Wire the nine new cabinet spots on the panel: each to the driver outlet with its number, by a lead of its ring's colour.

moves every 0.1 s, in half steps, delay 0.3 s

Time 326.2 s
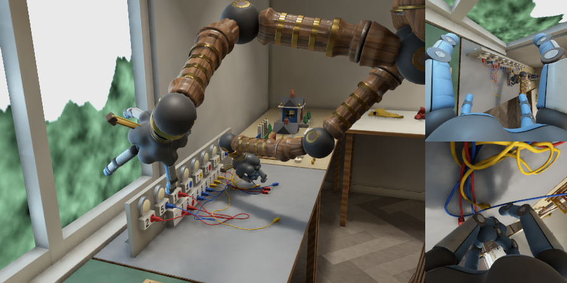C517 R548678679549576543557435550000t500518651i522500679m500476610r478500679e592605582 L458578487466551579453418533195t500610679i610500679m500390679r390500679e520501519

R485500483t500504496
R492500490t500505493
R498500496
hold
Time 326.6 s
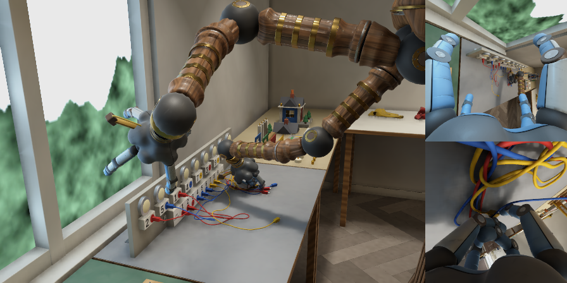C517 R545683677549576543557435550000t500518653i522500679m500476610r478500679e591604584 L458578487466551579453418533195t500610679i610500679m500390679r390500679e520501519

hold
hold
hold
R502500498t500504496
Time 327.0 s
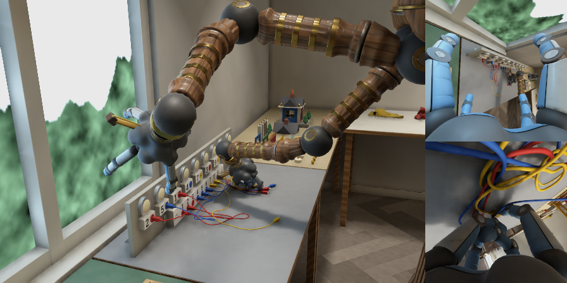C517 R544683675549576543557435550000t500519650i522501679m500476610r478500679e590604583 L458578487466551579453418533195t500610679i610500679m500390679r390500679e520501519

Rt500504497
Rt500504497
R504500500t500504497i500498499
Rt500504498i500497499
